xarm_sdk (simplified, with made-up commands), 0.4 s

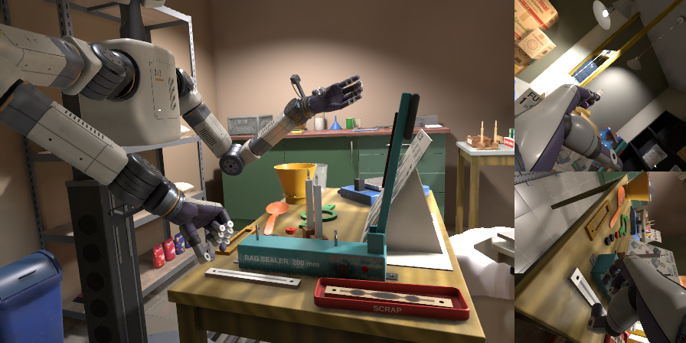R 366 -345 47, 55 -12 -83, 20 98 -1, 20, tips 17 22 106, 17 71 107, 7 44 74, -10 40 66, -21 39 60. L 607 51 380, 11 -99 12, -96 -14 -22, 96, tips 15 12 123, 21 -106 124, 4 -106 125, -13 -107 122, -28 -104 102. Base. Camera 572 -985 317, -19 97 -16, 98 18 -6
right.set_servo_cartesian([366.2, -344.7, 47.5, -179.4, 34.0, 168.6])
right.set_gripper_position(177)
right.move_thumb(16.6, 22.4, 106.4)
right.move_index(16.8, 71.2, 107.3)
right.move_middle(6.5, 43.6, 74.2)
right.move_ring(-9.5, 40.0, 66.2)
right.move_little(-21.3, 38.6, 59.8)
left.set_servo_cartesian([606.9, 50.7, 379.9, -61.1, -75.3, 158.5])
left.set_gripper_position(850)
left.move_thumb(15.0, 12.0, 123.1)
left.move_index(21.1, -105.6, 124.2)
left.move_middle(4.0, -106.2, 125.3)
left.move_ring(-12.6, -106.9, 121.5)
left.move_little(-28.1, -104.4, 102.2)
base.move(0.0, 0.0, 0.0)

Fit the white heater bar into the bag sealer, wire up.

right.set_servo_cartesian([352.8, -331.5, 34.3, -179.7, 34.5, 167.8])
right.set_gripper_position(174)
right.move_thumb(16.8, 21.6, 106.5)
right.move_index(16.6, 71.2, 107.3)
right.move_middle(6.5, 43.6, 74.3)
right.move_ring(-9.6, 40.1, 66.2)
right.move_little(-21.1, 38.6, 59.9)
left.set_servo_cartesian([607.0, 50.7, 379.8, -61.1, -75.3, 158.5])
base.move(0.0, -0.1, 0.0)
